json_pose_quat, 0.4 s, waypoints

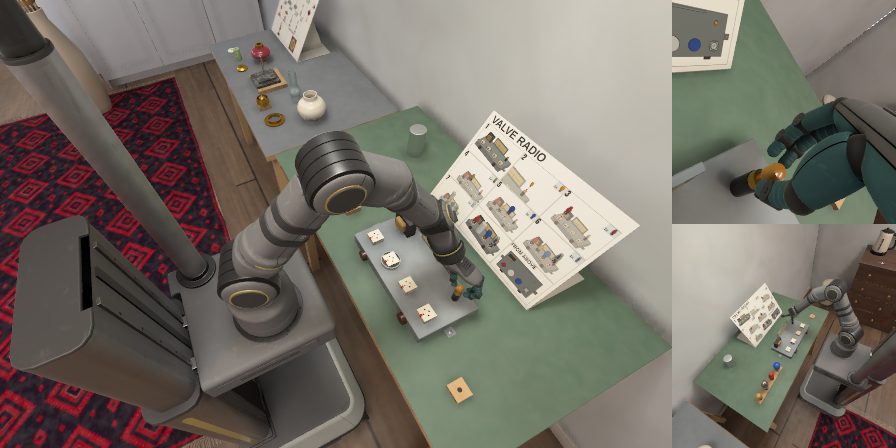R 487 -138 94, 0 0 -100, 37 -93 0, 20, tips 12 23 104, 20 56 105, 5 56 105. Base. Camera 107 -347 835, 22 55 -81, 90 -43 -5
{"arm": {"position": [0.487, -0.138, 0.094], "rotation": [0.001, 0.982, 0.189, -0.001], "gripper": 0.020, "thumb": [0.012, 0.023, 0.104], "index": [0.020, 0.056, 0.105], "middle": [0.005, 0.056, 0.105]}, "base": [0.000, 0.000, 0.000]}

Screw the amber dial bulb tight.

{"arm": {"position": [0.486, -0.138, 0.094], "rotation": [-0.002, 0.799, 0.602, 0.000], "thumb": [0.012, 0.022, 0.104], "middle": [0.006, 0.056, 0.105]}}
